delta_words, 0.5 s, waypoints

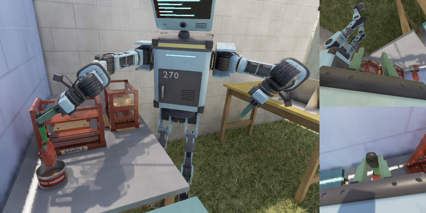R -411 302 602, -80 52 -30, -36 -1 93, 26. L 368 302 716, -36 88 32, -65 1 -76, 42. Base. Camera 1402, 1 37 93, 100 -4 0

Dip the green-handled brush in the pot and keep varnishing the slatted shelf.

R left 11 up 1 away 29 tipaway 0 close 26 L right 0 B525518499
